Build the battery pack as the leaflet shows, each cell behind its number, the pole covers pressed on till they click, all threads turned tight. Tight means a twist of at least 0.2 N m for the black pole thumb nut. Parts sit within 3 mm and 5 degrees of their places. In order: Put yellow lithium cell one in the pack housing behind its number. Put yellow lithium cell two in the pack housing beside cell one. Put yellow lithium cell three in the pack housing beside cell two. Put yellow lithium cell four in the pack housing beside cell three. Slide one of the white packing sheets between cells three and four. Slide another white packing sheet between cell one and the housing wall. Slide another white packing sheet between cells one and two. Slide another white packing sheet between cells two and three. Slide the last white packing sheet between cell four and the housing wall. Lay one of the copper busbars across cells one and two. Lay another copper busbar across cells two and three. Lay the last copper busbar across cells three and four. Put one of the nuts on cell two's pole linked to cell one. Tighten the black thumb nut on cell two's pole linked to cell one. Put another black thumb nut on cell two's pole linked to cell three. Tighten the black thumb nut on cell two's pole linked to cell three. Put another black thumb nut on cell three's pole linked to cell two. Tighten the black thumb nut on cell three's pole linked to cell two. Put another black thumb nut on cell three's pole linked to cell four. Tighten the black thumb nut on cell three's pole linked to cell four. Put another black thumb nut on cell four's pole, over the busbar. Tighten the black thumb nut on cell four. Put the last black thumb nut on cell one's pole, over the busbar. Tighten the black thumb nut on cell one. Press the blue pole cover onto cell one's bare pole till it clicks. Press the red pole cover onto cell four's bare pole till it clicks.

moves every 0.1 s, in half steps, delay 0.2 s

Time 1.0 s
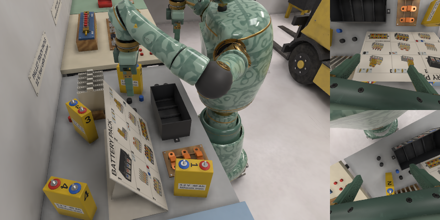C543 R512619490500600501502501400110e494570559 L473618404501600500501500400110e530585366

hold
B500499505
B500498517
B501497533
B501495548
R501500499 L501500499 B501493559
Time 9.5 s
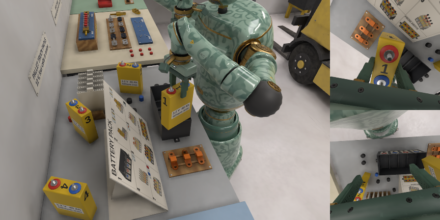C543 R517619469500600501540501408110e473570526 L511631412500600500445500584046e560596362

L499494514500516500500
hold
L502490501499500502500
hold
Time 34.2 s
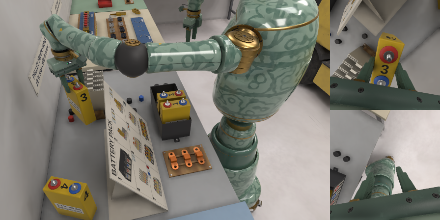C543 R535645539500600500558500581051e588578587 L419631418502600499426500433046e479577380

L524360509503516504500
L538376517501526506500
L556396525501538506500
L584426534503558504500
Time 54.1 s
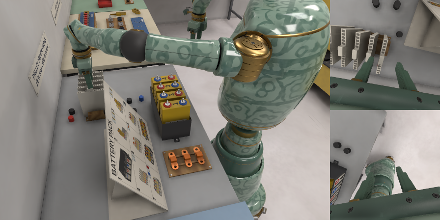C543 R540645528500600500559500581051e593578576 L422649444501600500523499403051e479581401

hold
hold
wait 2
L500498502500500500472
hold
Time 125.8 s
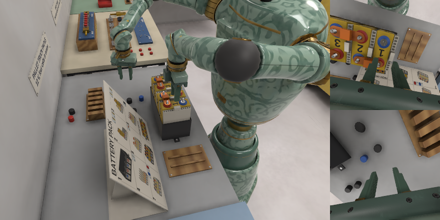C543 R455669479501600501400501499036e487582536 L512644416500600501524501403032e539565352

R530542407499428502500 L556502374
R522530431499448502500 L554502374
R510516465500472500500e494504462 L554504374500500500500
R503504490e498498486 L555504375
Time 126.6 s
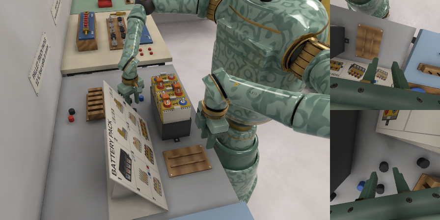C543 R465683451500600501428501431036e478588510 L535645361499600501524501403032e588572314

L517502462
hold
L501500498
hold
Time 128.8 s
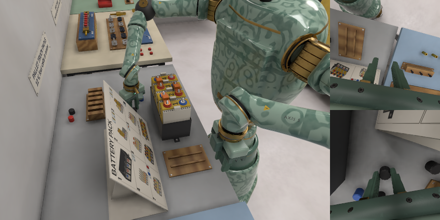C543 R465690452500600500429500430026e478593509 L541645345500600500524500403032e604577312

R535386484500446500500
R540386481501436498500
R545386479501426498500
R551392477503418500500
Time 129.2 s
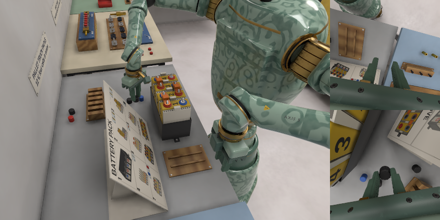C543 R470669449499600500451499413026e479579513 L541645345500600500524500403032e604577312

R555408475503412500500
R557430473501408498500e514444476
R557460473501404498500e508464473
R558484472500404500500e503482467
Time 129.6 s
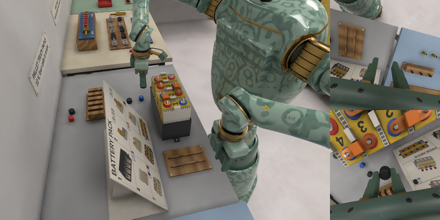C543 R480646445499600500508500400026e482564512 L541645345500600500524500403032e604577312

R558498472500404500500e501488463
R557500473502406501500
R549500477502418501500
R538500481500436500500
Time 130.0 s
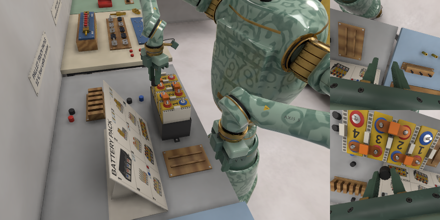C543 R492641439500600500572500431026e483558506 L541645345500600500524500403032e604577312

R522500492498464499500
R507500498500488500500
hold
hold
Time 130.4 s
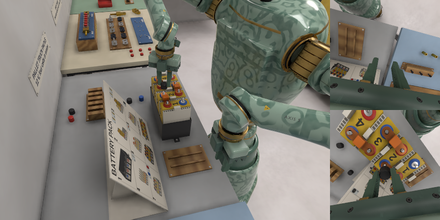C543 R501641435500600500596500472026e484556500 L541645345500600500524500403032e604577312

R499516502
R497532500
R499536502
R499530502500508500500
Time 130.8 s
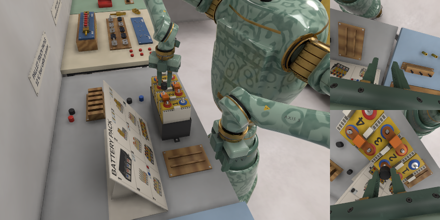C543 R500643435499600500596501473026e483557499 L542645345500600500524500403032e604577312

R502516501498548499500
R500504500498594499500
R500504500498616499500
R500504500498620499500
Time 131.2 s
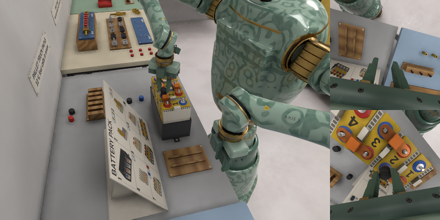C543 R500648435500600500591500459026e482561498 L542645345500600500524500403032e604577312

R500504500498620499500
R500504500498620499500
R500504500497620498500
R500504500497620498500
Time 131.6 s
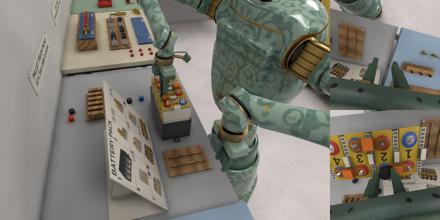C543 R500648435500600501526501404026e481564499 L542645345500600500524500403032e605577312

R502504501498620499500
R502504501497620500500
R502504501497620500500
R502504501498620499500e496520505
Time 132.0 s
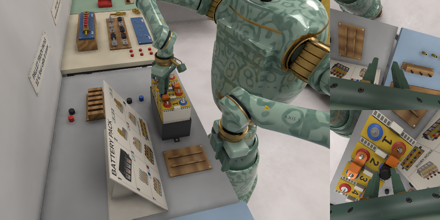C543 R500648435500600501441501419026e480569500 L542645345500600500524500403032e605577312

R500504503498620499500
R500504503498620499500
R500504503498620499500
R502504501500620500500
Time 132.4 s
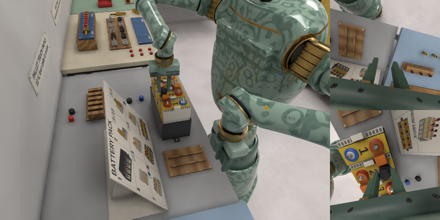C543 R500648435500600500400500495026e479573502 L542645345500600500524500403032e605577312

R503504502500620497500
R503504502500620497500
R503504502500620497500
R503504502498620499500
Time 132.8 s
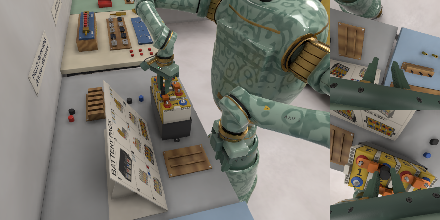C543 R500648435499600500434500575026e478579503 L541645345500600500524500403032e605577312

R503504502498620499500
R503502502498620499500
R503502502497620498500
R503502502497620498500
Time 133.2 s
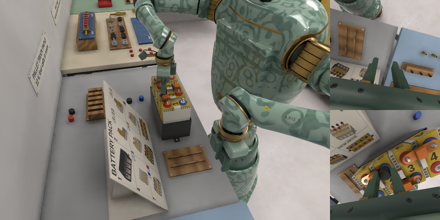C543 R500648435499600500517500599026e478585503 L541645345500600500524500403032e605577312

R503502502498620499500
R503502502498612499500
R502502501498572499500
hold
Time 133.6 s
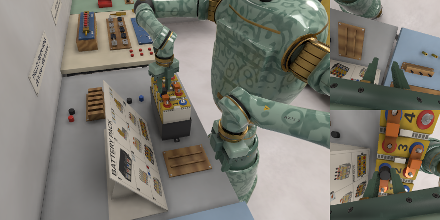C543 R500648435499600500588501548026e478592504 L541645345500600500524500403032e605577312

hold
hold
R502502501502452501510
R502500501502402501507e498464496
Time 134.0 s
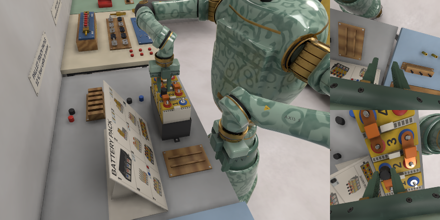C543 R500648435500600500598500519026e478595504 L542645345500600500524500403032e605577312

R501498498500382500500
R501496498500380500500
R502498501502382501500
R502498501502382501500
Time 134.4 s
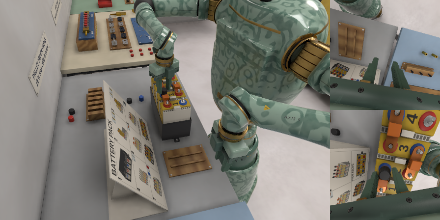C543 R500649435499600500579500561033e478589504 L541645345500600500524500403032e604577312

R500498500500382500500
R500498500500382500500
R500498500502380501500
R500498500502380501500
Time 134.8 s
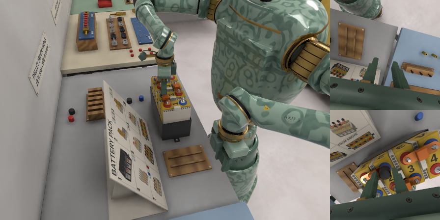C543 R500648435500600500490500600033e478583503 L541645345500600500524500403032e604577312

R500498500500382500500
R502500501500382500500
R502500501500382500500
R500498500500382500500
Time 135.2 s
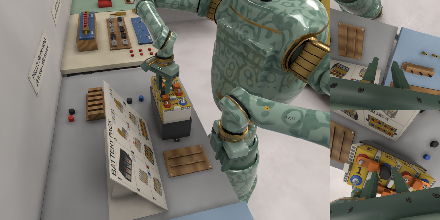C543 R500648435500600500416500554033e478577502 L541645345500600500524500403032e604577312

R500498500502382501500
R502500501502380501500
R500498500500380500500
R500498500500382500500
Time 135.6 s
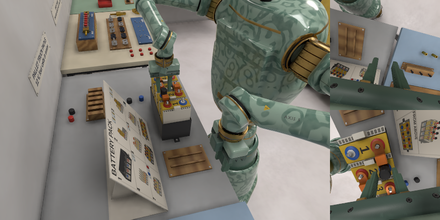C543 R500648435500600500405500469033e479572501 L541645345500600500524500403032e604577312

R502500501500382500500
R500500500502382501500e506472492
R500498500502382501500
R501498498500390500500
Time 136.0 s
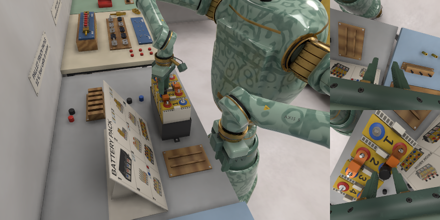C543 R500648435500600500466500406033e480568500 L541645345500600500524500403032e604577312

R502500501500430500500
hold
R502498501500496500500
hold
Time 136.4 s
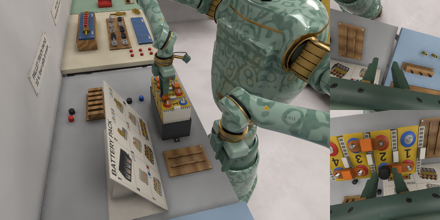C543 R500648435500600500538500408033e481564499 L542645345500600500524500403032e604577312

hold
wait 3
R500500503
hold
hold
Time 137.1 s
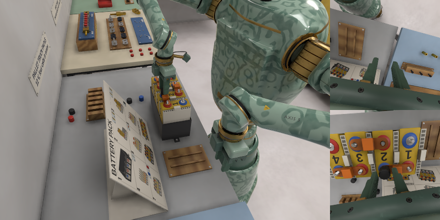C543 R500648435500600500540500408033e481564499 L541645345500600500524500403032e604577312

hold
R501500498500550500467
R500500500500600500500
R502500501498618499500
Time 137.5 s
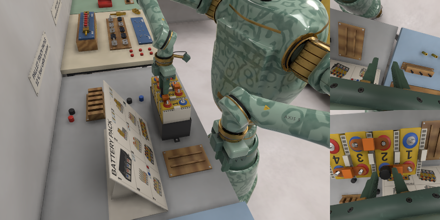C543 R500648435500600500536500407029e481564499 L541645345500600500524500403032e604577312

R502500501498620499500
R502500501498620499500
R502500501498618499500
R502500501498618499500
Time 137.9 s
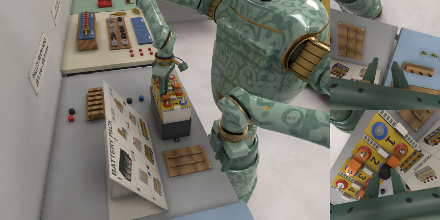C543 R500648435500600500450500413025e480567500 L541645345500600500524500403032e604577312

R502500501500618500500
R502500501500618500500
R502500501498620499500
R502500501498620499500
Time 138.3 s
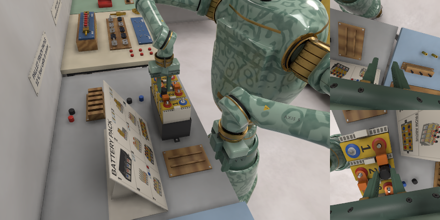C543 R500648435500600500401500484025e479572501 L541645345500600500524500403032e604577312

R503500502500618500500
R503500502500618500500
R503500502498620499500
R503500502498620499500e498522506
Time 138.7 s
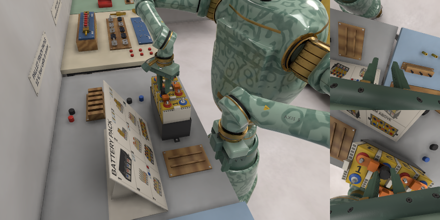C543 R500648435500600500426500567025e478578503 L541645345500600500524500403032e604577312

R503500502498618499500
R502500501498618499500
R503500500498618499500
R503500500498620499500
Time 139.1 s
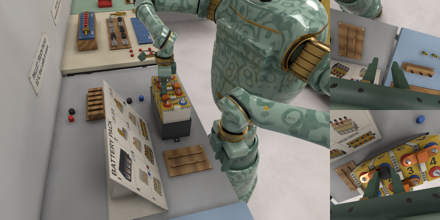C543 R500648435499600500507500600025e478583503 L541645345500600500524500403032e604577312

R503500500498618499500
R503500502498618499500
R503500502497610500500
R502500501499570502500
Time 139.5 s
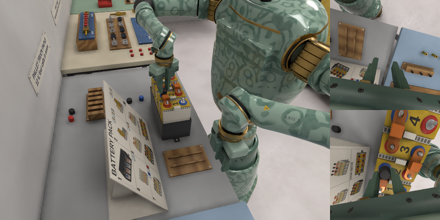C543 R500648435500600501582500557025e478589504 L541645345500600500524500403032e605577312

R503500500500524500500
hold
hold
R502500501499450502510
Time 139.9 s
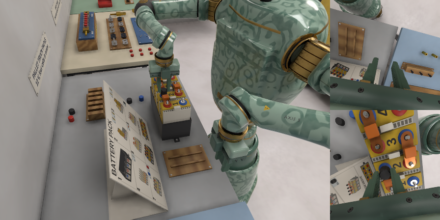C543 R500648435500600501598500518025e478594504 L541645345500600500524500403032e605577312

R502500501499400502508
R502500501500382500500
R500498500500380500500
R500498500500380500500
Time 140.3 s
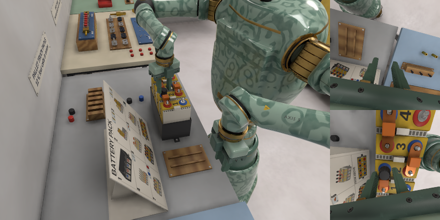C543 R500649435500600500579500561033e478591504 L541645345500600500524500403032e604577312

R500498500502382501500
R500498500502382501500
R500498500500382500500
R500498500500382500500
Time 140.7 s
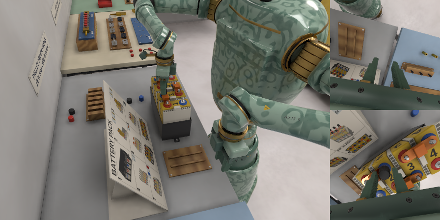C543 R500648435500600500501500600033e478585504 L541645345500600500524500403032e604577312

R502500501499380502500e504466495
R503500500500380500500
R500498500500382500500
R500498500500382500500
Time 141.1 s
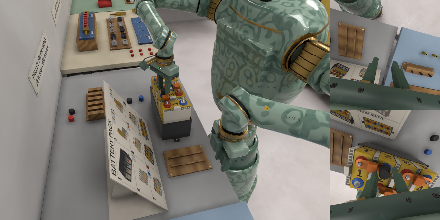C543 R500649435500600500423500563033e478578503 L541645345500600500524500403032e604577312

R502498501502382501500
R502498501502380501500
R500498500500382500500
R500500500500382500500
